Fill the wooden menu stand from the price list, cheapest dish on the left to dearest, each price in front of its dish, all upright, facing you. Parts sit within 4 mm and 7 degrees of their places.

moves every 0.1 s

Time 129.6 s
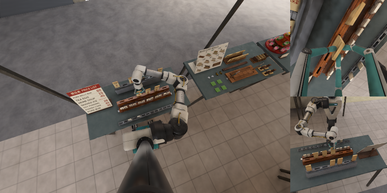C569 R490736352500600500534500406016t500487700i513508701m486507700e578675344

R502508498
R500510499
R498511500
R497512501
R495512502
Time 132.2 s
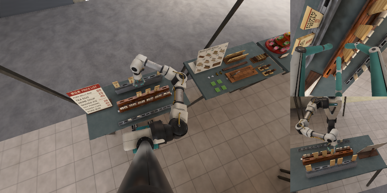C569 R489725373500600499533499406040t500474700i523513700m477514700e573668347

R495480565
R495486563
R496494559
R497509545
R498522531
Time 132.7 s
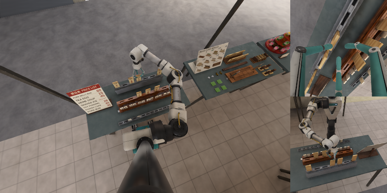C569 R487722396500600499533499406040t500474700i523513700m477514700e563662349

R499529516
R499528507
R499520501501501500500
hold
hold
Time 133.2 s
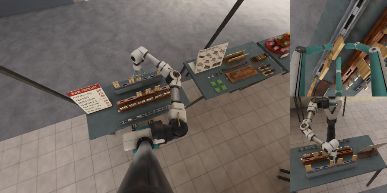C569 R487730399500600499533499405040t500474700i523513700m477514700e561666349

hold
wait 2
Rt500502501i497499501m502498501
hold
Ri497498500m503498500
Rt500504500i496497499m504498499
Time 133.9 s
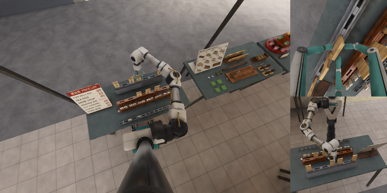C569 R487730399500600500532500405034t500476701i520512700m480512700e561666349

Ri496497499m504498499
Rt500504500m504498500
Rt500504500i497498500m503498500
Rt500504500i497498500m503498500
Rt500505499i497499500m503498500
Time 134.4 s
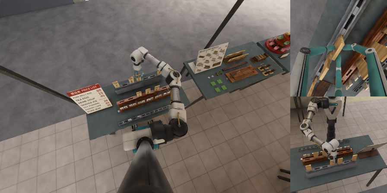C569 R487730399500600500532500405021t500483700i515508700m485508700e561666349

Rt500505499
Rt500505499i499500500
Rt500504500
Rt500504499
Rt500504499i500498500m500499499
R500498499
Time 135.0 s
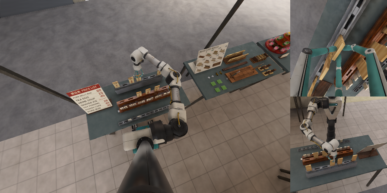C569 R487730399500600500532500405016t500488700i514509700m486508700e561666349

R500487499i499496499m499499499
R500473498i499496499
R501460493i499496499m500497500
R504455487
R513464479
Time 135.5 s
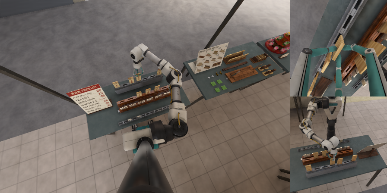C569 R488721398500600500532500405016t500488700i514508700m486508700e562661349

R526479473
R545492474
R561499479
R572503487
R577505492
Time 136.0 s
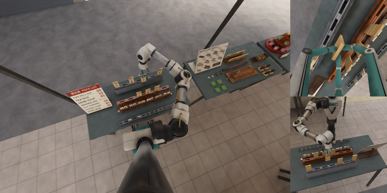C569 R502715390500600501532500405016t500488700i514507700m486508700e581661346

R578505495
R578504496
R578504496
R578505496
R578508495
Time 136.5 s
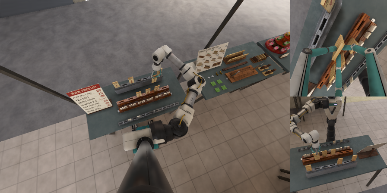C569 R534717388500600500532500405016t500488700i514507700m486508700e603662334

R577511494
R570520489
R561529484
R544536480
R528539479
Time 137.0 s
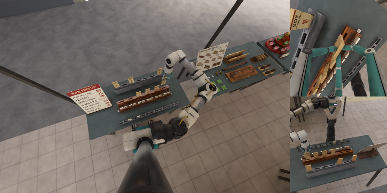C569 R560725385500600500532500405016t500488700i514507700m486508700e620663320

R515534482
R507527486
R503516491
R500509494
hold
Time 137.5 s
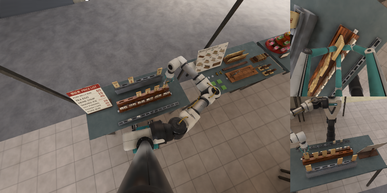C569 R564735380500600500532500405016t500488700i514507700m486508700e624665315

hold
hold
hold
R499502500
R499505501500501500500
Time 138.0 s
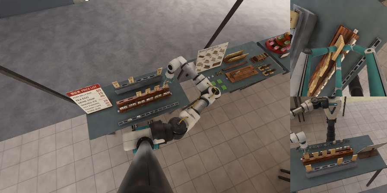C569 R564735380500600500532500405016t500488700i514507700m486508700e624665314

R499508501
R499511500
R499513498
R499513497
R499512497
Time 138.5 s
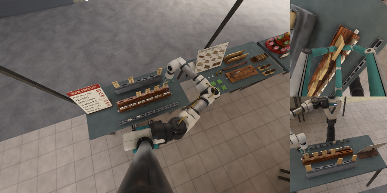C569 R564739380500600499532499405016t500488700i514507700m486508700e624666315

R499510498
R499507498
hold
hold
R499501499
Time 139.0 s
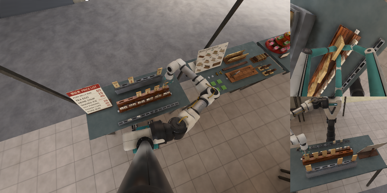C569 R564742380500600500532500405016t500488700i514507700m486508700e624667314

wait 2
R499502499t500503499i500501500m501500500
R499503498t500501500i500501500m501500500
Rt500499500i501500500m499500500
Rt500498500m498500500
Rt500498500i502500500m497500500
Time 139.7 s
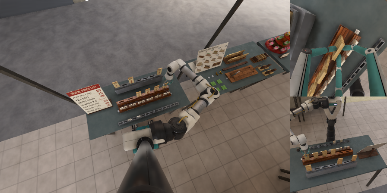C569 R564743380500600500532500405018t500487700i514508700m486509700e624668314

R500499499t500497500i503501500m497501500
R500491499t500493500i505503500m495503500
R499481501t500488500i509505500m491505500
R494467510i506504500m494504500e495487509
R489458522i503502500m498502500e486486519
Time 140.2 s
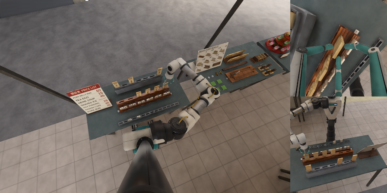C569 R564738381500600500531500405039t500475700i523513700m477513700e624666315

R482457539
R477461553
R474468561
R472472565
R472478566
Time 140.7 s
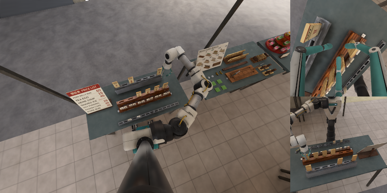C569 R557724400500600499532499405040t500473700i523513700m477514700e609662329

R473486564501499500500
R478502552
R484518537502499499500
R491528521
R496529509
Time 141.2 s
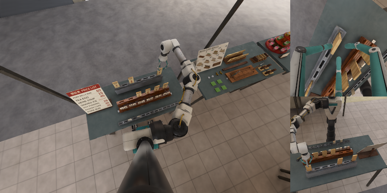C569 R549725419500600499533499405040t500473700i523513700m477514700e592660341

R499522503
R499512500
hold
hold
hold
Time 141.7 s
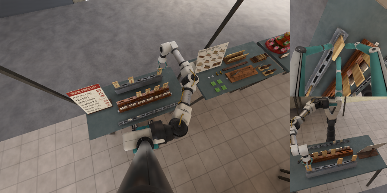C569 R549730420500600500533500405040t500473700i523513700m477514700e591663341

hold
Rt500502501i498498501m503498501
hold
Rt500503500i497498500m503498500
Rt500504499i496498499m504497499
Rt500504499i496498499m504497499
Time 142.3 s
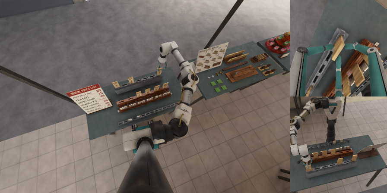C569 R549730420500600500533500405030t500478700i519511700m482510700e591663341

Rt500503500i496498500m504498500
Rt500503500m504498500
Rt500503500i497498500
Rt500503500i497499500
Rt500503500
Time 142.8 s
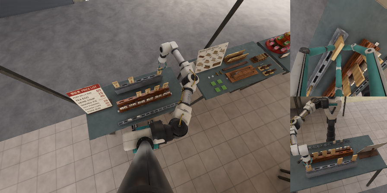C569 R549730420500600500533500405020t500483700i514508700m487508700e591663341

Rt500504500
Rt500504500
Rt500504500
Rt500505499
R499498498t500506499
R499487498t500506498i500499499m500499499
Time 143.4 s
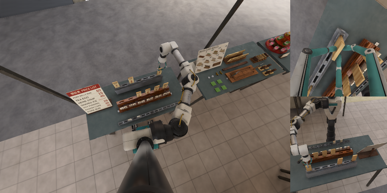C569 R549730420500600500533500405016t500489700i513509700m487509700e591663341

R499473497t500506498i500497499m500498499
R501460493t500506498i500496499m500496499
R502455486i500495499
R500463475i499495499m501495499
R494478464i498495499
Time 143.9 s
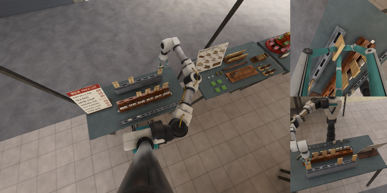C569 R550717417500600501532500405015t500490699i514509699m486509699e594657340

R477491455
R460499451
R445501450
R437502452499500500500
R433503453
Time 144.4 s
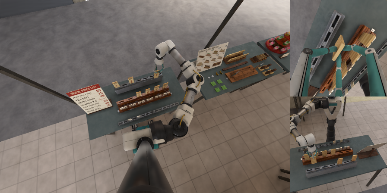C569 R535715401501600501533501405015t500490700i513509699m486509699e597659338

R432504454
R432503455
R432503455
R432503455
R432503455
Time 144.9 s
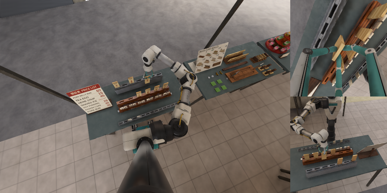C569 R510716384501600500532500405015t500490700i513509699m486509699e586662343

R432503455e460499513
R433504455e460493512
R433504455e456493511
R433504455e451496510
R433506454
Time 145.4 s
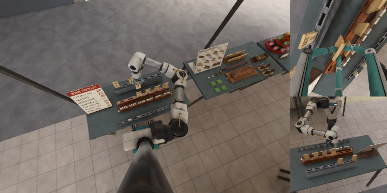C569 R487718369501600500532500405015t500490700i513509699m486509699e569661348

R436510453
R444519453
R455529453500500501500
R472537459
R487539467
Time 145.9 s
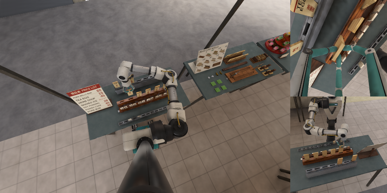C569 R465725351501600500532500405015t500490700i513509699m486509699e552665350

R497534476
R502527483
R502517490
hold
hold
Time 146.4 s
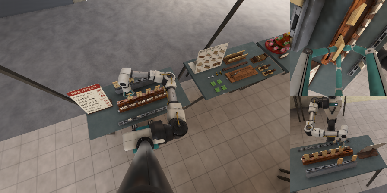C569 R464735345500600500532500405015t500490700i513509699m486509699e552671349

hold
hold
R499503499
R498506500
R498509500
R498512500
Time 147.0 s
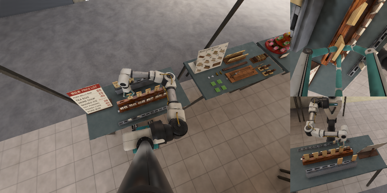C569 R464737345500600500532500405015t500490700i513509699m486509699e552672349

R499513499
R499514499
R499513499
R499511499
R499508499
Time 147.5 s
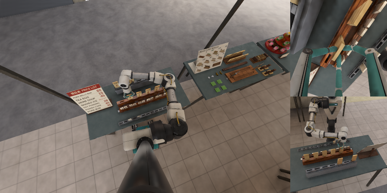C569 R464741345500600500533500405015t500490700i513509699m486509699e552674348

hold
hold
hold
hold
R499502498t500502499i499498499m500499500
R499503498t500501500i500500501m500500501
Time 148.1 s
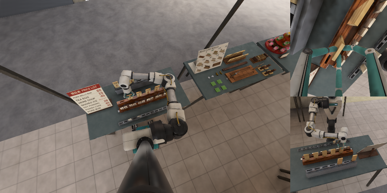C569 R464743345500600500532500405016t500489700i513509699m486509699e552674348

Rt500499500i501501500m499500500
Rt500499500i502501500m498501500
Rt500498500i503501500
R499500499t500497500i503501500m497501500
R499494499t500489500i507503500m493503500
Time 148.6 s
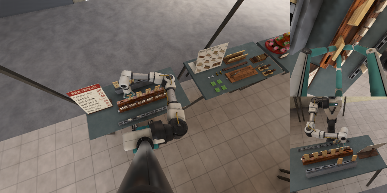C569 R464743345500600500533500405023t500485700i517511700m484510700e552675348

R500485500t500487500i508504500m491504500
R500472507i506503500m494503500
R500462517i502501500m498501500
R501459533
R502463547
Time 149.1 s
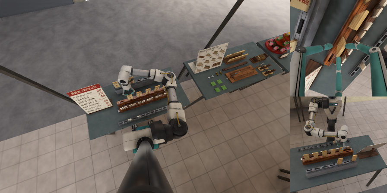C569 R464731351500600500532500405041t500473700i523514700m477514700e552669349

R503469558
R504475564i500499500
R504478566
R503480566
R503486565
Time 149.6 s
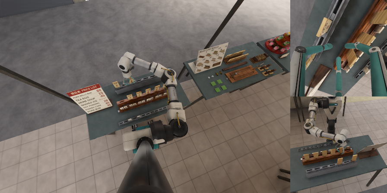C569 R466722376500600499533499405041t500473700i523513700m477514700e551661350

R503494560
R503509547
R502523532
R501529517
R500528507
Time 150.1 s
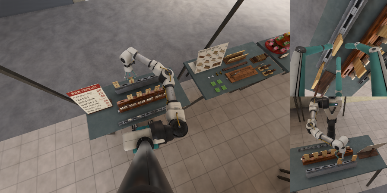C569 R467727391500600499532499405041t500473700i523513700m477514700e546660350

R499520502
hold
hold
hold
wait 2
Rt500502501i497499501m503498501
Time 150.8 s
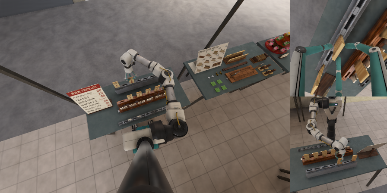C569 R467730392500600500533500405041t500473700i523513700m477514700e546663350

hold
Rt500503500i497498500m503498500
Rt500504500i496498500m504498500
Ri496498499m504498499
Rt500504500i496498500m504498500
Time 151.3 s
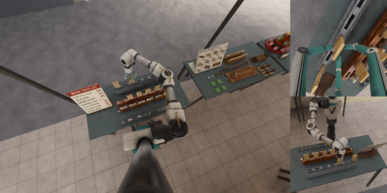C569 R467730392500600500533500405029t500478701i518511700m482511700e546663350

Rt500504499i496498499m504498499
Rt500504499i496498499m504498499
Rt500504500
Rt500503500i499499500m501499500
Rt500504500
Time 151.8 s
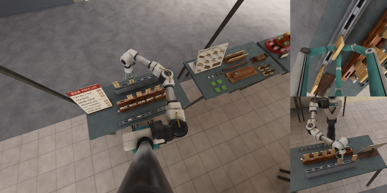C569 R467730392500600500533500405018t500484700i513508699m487508699e546663350

Rt500504499
Rt500504499
Rt500504499
R499498498t500504499
R499487498i499498500m501498500
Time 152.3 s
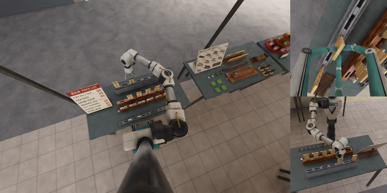C569 R467730392500600500532500405016t500488699i514509700m486509700e546663350

R500473498
R501460493i499496500m501496500
R503455486m501496499
R501466471m501496499
R498483457i499496499
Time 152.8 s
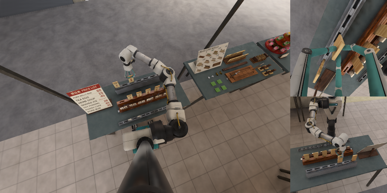C569 R467717389500600500533500405015t500488700i513507700m487507700e548657350

R487500444
R476511437
R466517433
R460520433
R457521433
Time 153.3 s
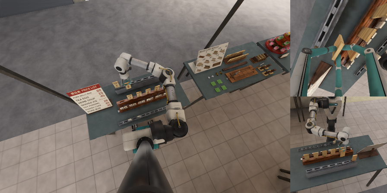C569 R459720366500600501533501405015t500487700i513507700m487507700e545660350

R457522434
R457522436
R459522439499500500500
R464523446
R471523455
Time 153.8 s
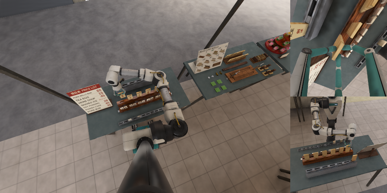C569 R443728343500600500532500405015t500487700i513507700m487507700e531665348

R481523470
R489521482
R495515492
hold
hold
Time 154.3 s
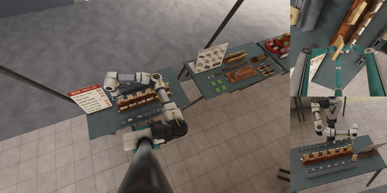C569 R439735336500600500532500405015t500487700i513507700m487507700e527669346

hold
hold
R500503498
R501506497501501500500
R501509497
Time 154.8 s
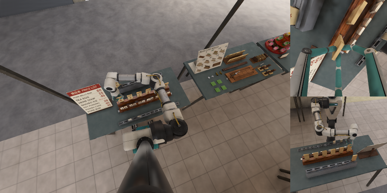C569 R439736335500600500532500405015t500487700i513507700m487507700e527670346

R501512498
R500513499
R499514500
R498513500
R498511500
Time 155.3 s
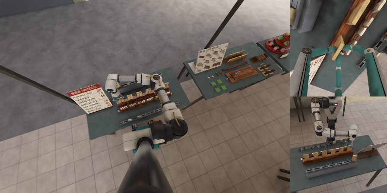C569 R439741336500600500532500405015t500487700i513507700m487507700e527672345

R499508499
R499505499
hold
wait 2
R499502499t500503499i500501500m500501500
R499503499t500501500m500501500
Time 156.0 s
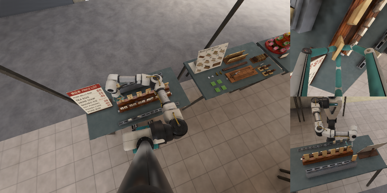C569 R439742336500600500532500405016t500487700i513507700m487507700e527673345

Rt500499500
Rt500498500i501499500m499499500
Rt500497500i502500500m498500500
Rt500497500i503501500m497501500
R499494499t500494500i505503500m495503500
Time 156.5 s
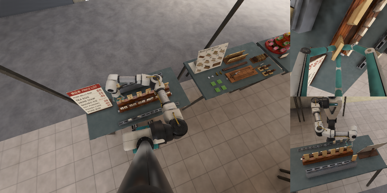C569 R439743336500600500532500405021t500484700i515508700m485508700e527673345

R500484498t500489500i509505500m491505500
R500467497t500486500i512507500m488507500
R501454493t500484500i514508500m486508500
R504445486t500484500i514509500m485509500e499475504
R506444478t500486500i512508500m487508500
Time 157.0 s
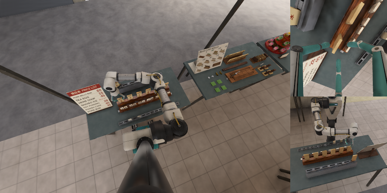C569 R439731335500600500531501405062t500463700i533518700m467519700e527667346

R508454473m492505500e499474503
R508466474e501473503
R506480481e500477502
hold
hold
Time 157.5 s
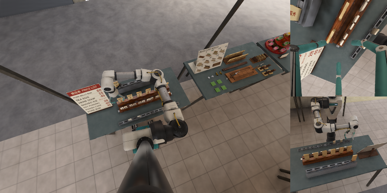C569 R442718327500600501532501405079t500454700i540523700m460523700e527658348

hold
hold
hold
hold
hold
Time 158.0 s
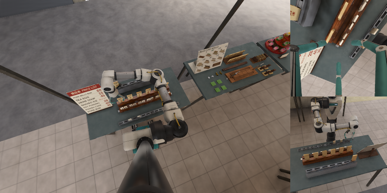C569 R442717326500600500532500405079t500454700i540523700m460523700e527658347

hold
hold
hold
hold
hold
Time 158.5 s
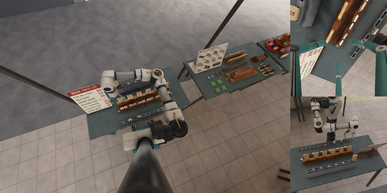C569 R442717326500600500532500405079t500454700i540523700m460523700e527658347

done
